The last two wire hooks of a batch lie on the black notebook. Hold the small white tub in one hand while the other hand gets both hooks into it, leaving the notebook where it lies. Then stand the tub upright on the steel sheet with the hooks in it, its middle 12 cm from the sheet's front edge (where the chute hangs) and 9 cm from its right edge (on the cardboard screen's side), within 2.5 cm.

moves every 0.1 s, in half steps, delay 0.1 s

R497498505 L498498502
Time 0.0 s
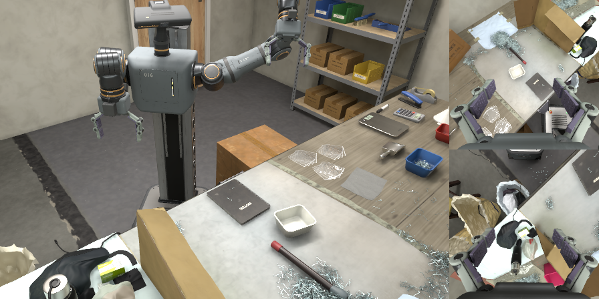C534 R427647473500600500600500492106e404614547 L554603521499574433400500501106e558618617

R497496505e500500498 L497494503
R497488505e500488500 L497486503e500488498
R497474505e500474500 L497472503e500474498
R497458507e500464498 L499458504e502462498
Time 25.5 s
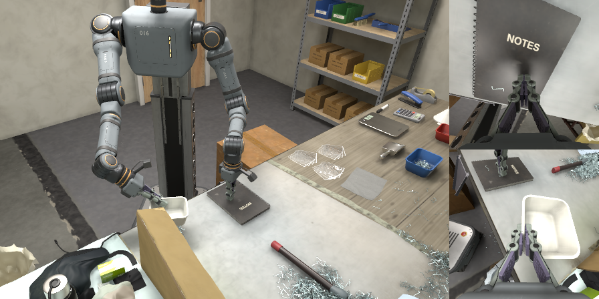C534 R454712477575566502518482403002e398649552 L514729507500600500449500414000e518673588

L498502502500494500500
L498502500500488500500
L496502501500476500500
L496502499500468500500
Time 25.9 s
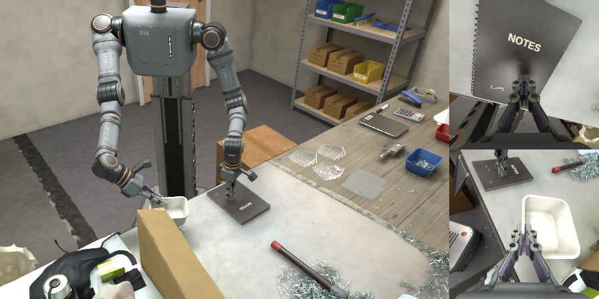C534 R454712477575566502518482403002e398649552 L513729506500600500456500410000e518673588

L493500497502462500500
L493500497502458500500
L491502498500458500500
L491502498500458500500
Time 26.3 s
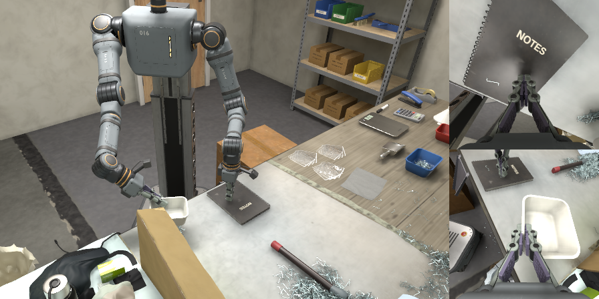C534 R454712477575566502518482403002e398649552 L513729506500600501480501402000e517673587

L491502498500458500500
L493502497500456500500
L493502497500456500500
L493502497500456500500
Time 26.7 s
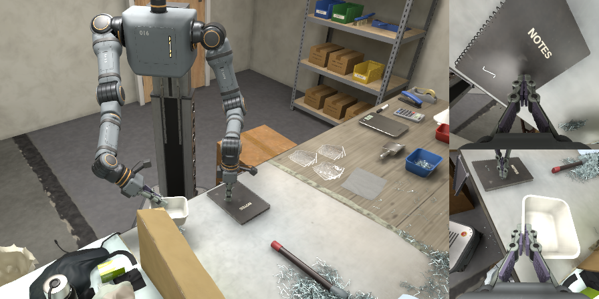C534 R454712477575566502518482403002e398649552 L512729505500600501508501400000e516674586

L491502498500458500500
L491502498500458500500
L491502498500458502500
L493502497500456502500
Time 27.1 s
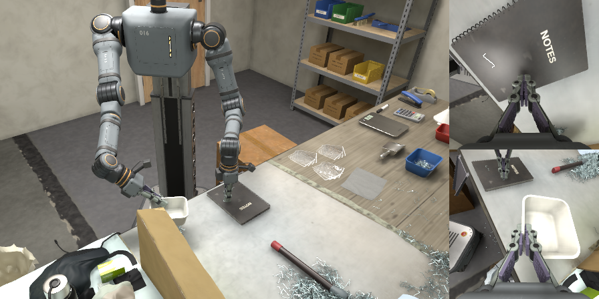C534 R454712477575566502518482403002e398649552 L511729504500600501535501406000e514674585

L493502497498456500500
L493502497498456500500
L491502498500458500500
L491502498500458500500
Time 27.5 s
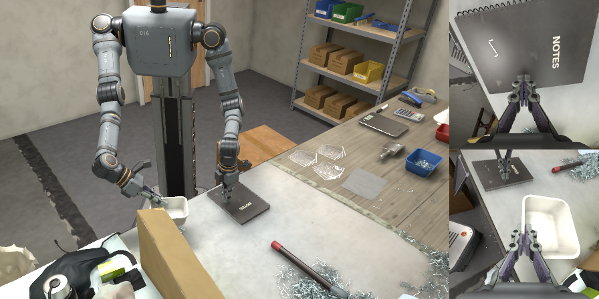C534 R454712477575566502518482403002e398649552 L510729503500600500560500420000e514674584

L491502498500456500500
L493502497500456502500
L493502497500460502500
L493502497500466500500
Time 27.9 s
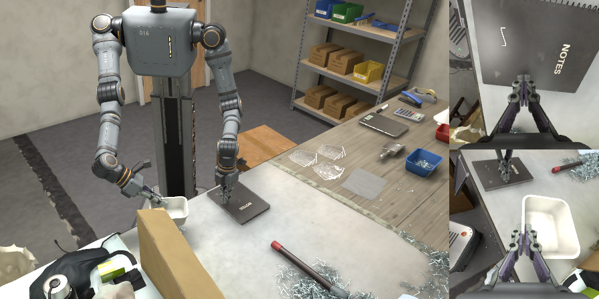C534 R454712477575566502518482403002e398649552 L509729502500600500581501441000e513674583

L491502498500474500500
L491502496500482500500
hold
L494500499
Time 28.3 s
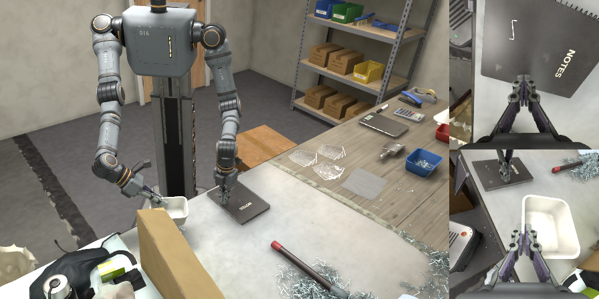C534 R454712477575566502518482403002e398649552 L508729501500600501587500450000e511674582

L496496501
L497492503
L496490501500506500500
L496490501500514500500
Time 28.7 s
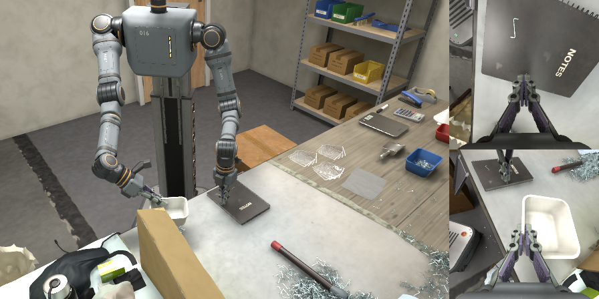C534 R454712477575566502518482403002e398649552 L507728501500600501586500449000e511674583

L496490499500526500500
L493490497500532500500
L493490497500534500500
L493490497500532500500
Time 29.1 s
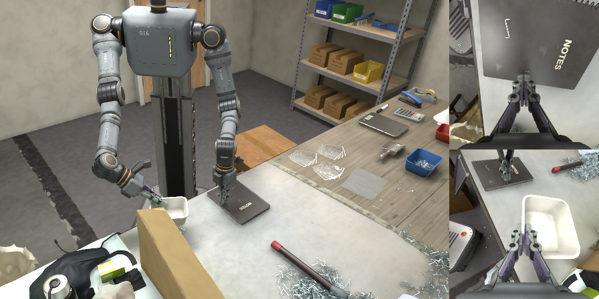C534 R454712477575566502518482403002e398649552 L507727500500600501575501434000e511674582

L496492499498526500500
L496494501498518500500
L497496503500510500500
hold
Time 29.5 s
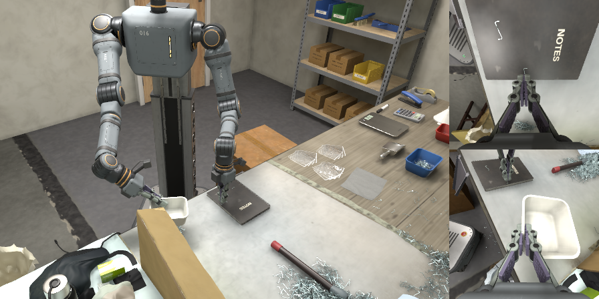C534 R454712477575566502518482403002e398649552 L506726500500600500565501424000e510674581

hold
hold
L508498507500506500500
L517500511500512500500
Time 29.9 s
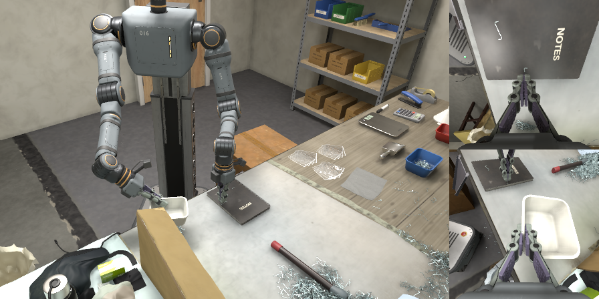C534 R454712477575566502518482403002e398649552 L507726501500600501563501422000e511674581

L528502516498518500500
L535504519498522498500
L533508520498520498500
L524510517500514500500
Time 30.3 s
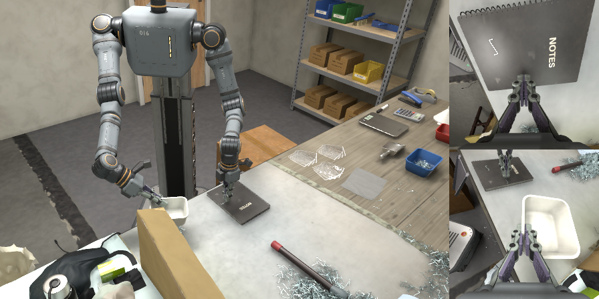C534 R454712477575566502518482403002e398649552 L513727504500600500553500415000e516673585

L512506510
L503502505
hold
hold
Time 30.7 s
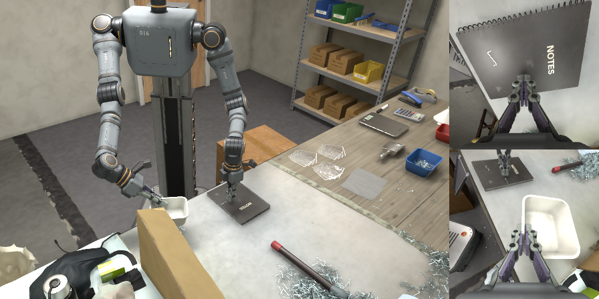C534 R454712477575566502518482403002e398649552 L514728504500600500551500414000e518673586

hold
L500498502500500498500
L500500502
L498502502
L498502502
L498504502
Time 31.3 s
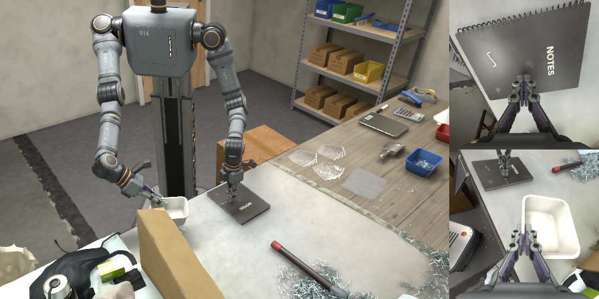C534 R454712477575566502518482403002e398649552 L514729504500600500551500414000e518673586

L498504502
L498498502
hold
hold
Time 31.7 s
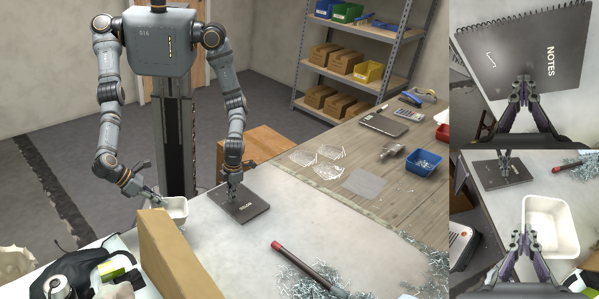C534 R454712477575566502518482403002e398649552 L514729505500600500551500414000e518673586

hold
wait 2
L497496503
hold
L492496500500502500500
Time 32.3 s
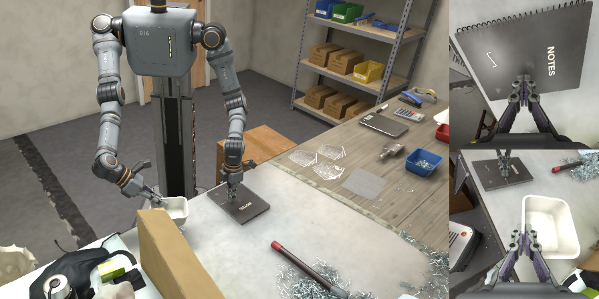C534 R454712477575566502518482403002e398649552 L514729505500600500551500414000e518673586

L489498496
L487498495
L487498495
L487496495
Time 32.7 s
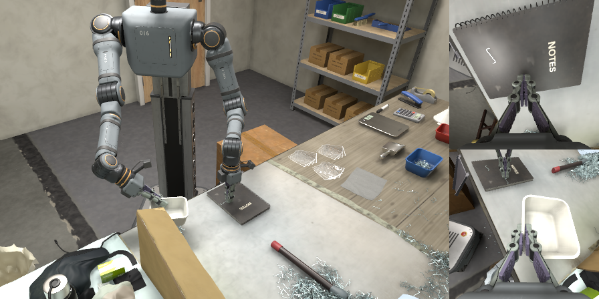C534 R454712477575566502518482403002e398649552 L512729503500600500550500414000e516674585

L487496495
hold
hold
L501492504
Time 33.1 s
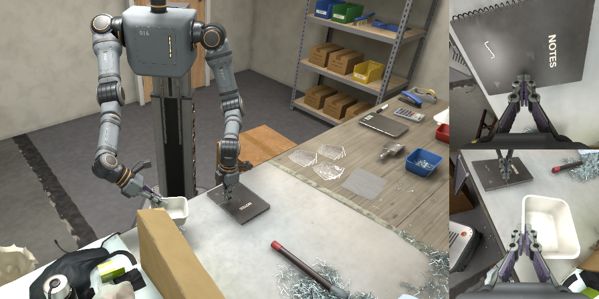C534 R454712477575566502518482403002e398649552 L510729502500600500550500414000e514674584

L498488502500498500505
L489486496
L475486487500494500523
L461492480500486500500
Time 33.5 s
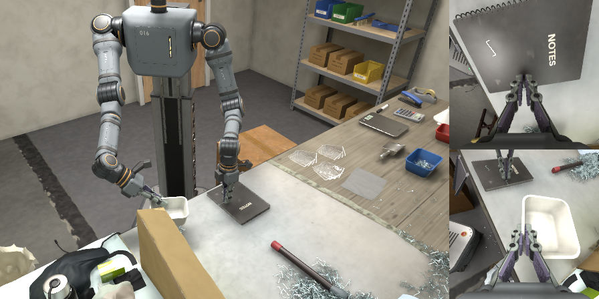C534 R454712477575566502518482403002e398649552 L508727501500600500553500415022e513674583

L454496477500478500512
L461498480500478500500
L472496485498484498500
L484498493
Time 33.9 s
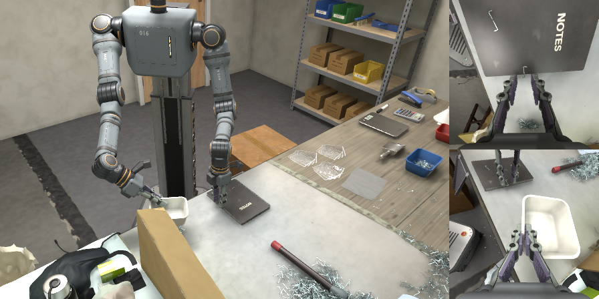C534 R454712477575566502518482403002e398649552 L502727497500600500563500422028e505674579

hold
hold
hold
L498500502500498502500
L497502503500494502500
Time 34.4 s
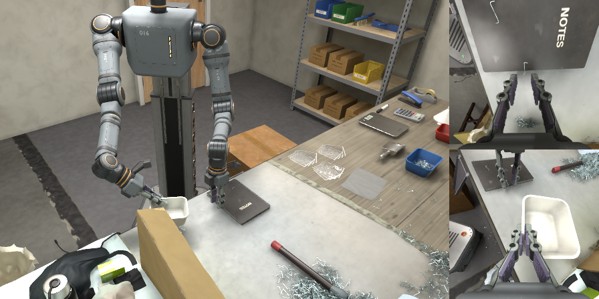C534 R454712477575566502518482403002e398649552 L501727497500600500563500423028e504675578

L497506503500494502500
L498508502
L498508502500498500500
L498508502
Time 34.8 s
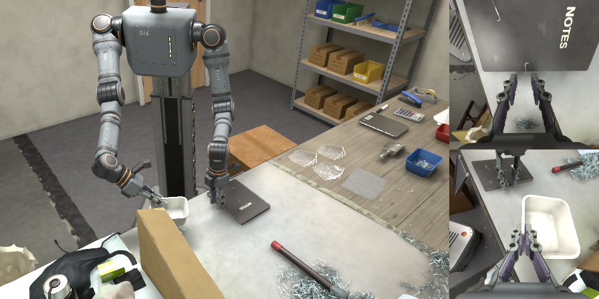C534 R454712477575566502518482403002e398649552 L501729497499600500566501425028e504675578

L498508500
L498508502
L498506502
hold
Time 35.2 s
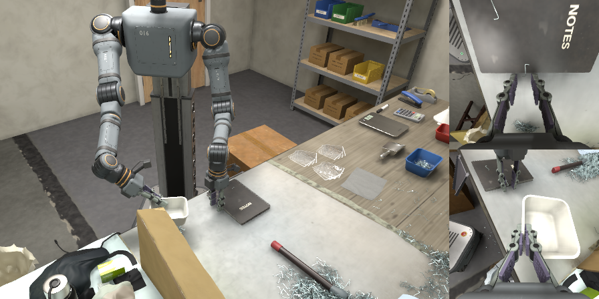C534 R454712477575566502518482403002e398649552 L501731497500600500566500425028e504675578

hold
hold
L498498500500500500472
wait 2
L498496502
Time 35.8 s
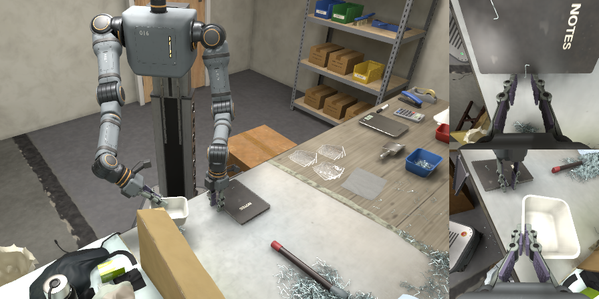C534 R454712477575566502518482403002e398649552 L501731497499600500566501425020e504675578

hold
hold
hold
hold
